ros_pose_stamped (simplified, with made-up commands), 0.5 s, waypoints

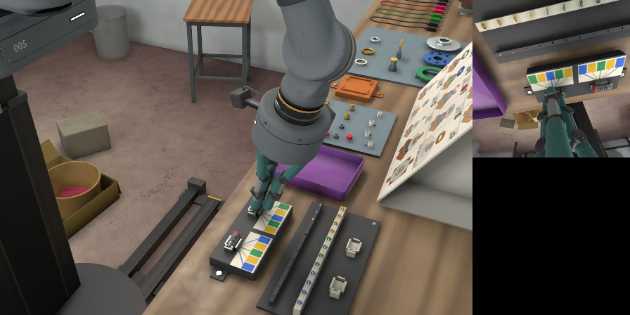R 527 52 845, -26 6 -96, 48 -86 -18, 8. Camera 760 -522 1391, -35 72 -60, 90 43 -1
pose: {position: {x: 0.5268, y: 0.0525, z: 0.8449}, orientation: {x: -0.956, y: -0.260, z: 0.116, w: 0.065}}
gripper: {position: 0.0080}

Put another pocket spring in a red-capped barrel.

pose: {position: {x: 0.5945, y: 0.0663, z: 0.8426}, orientation: {x: -0.958, y: -0.257, z: 0.123, w: 0.040}}
gripper: {position: 0.0090}
